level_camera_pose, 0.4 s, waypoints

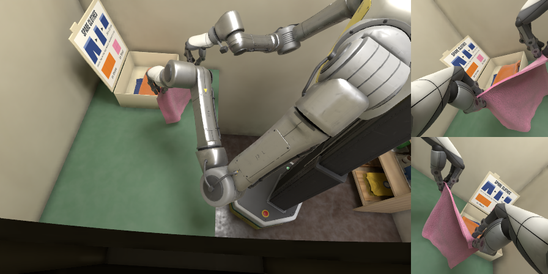R -37 604 715, -18 98 2, -97 -18 14, 1, tips 16 36 134, 25 51 135, 2 54 137, -11 50 131. L -152 600 561, -13 98 12, 70 18 -70, 0, tips 17 -43 135, 26 -54 136, 7 -54 136, -11 -52 131. Base. Camera 1654, 3 87 50, 100 -3 0
R491651429482598502403482514001t500500500i500500500m500500500r500500500 L462650390487598512570518430000t500500500i500500500m500500500r500500500 B500500500

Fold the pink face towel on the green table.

R490648429482598503403481515000t504532486i495483491m504488493r500502501 L461646390486598513569519431000t504466483i494520490m498513493
